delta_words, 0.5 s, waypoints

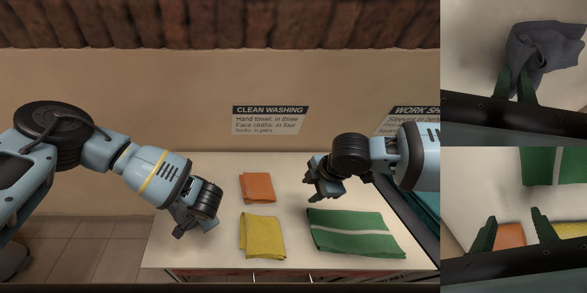R 286 472 292, 0 99 17, 0 17 -99, 55. L -67 568 248, -16 96 24, -53 -29 80, 12. Base. Head 0 44. Camera 1411, 0 69 72, 100 0 0

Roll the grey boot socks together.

R away 2 L right 57 up 1 near 74 tipnear 12 tipright 7 close 6 B500500500
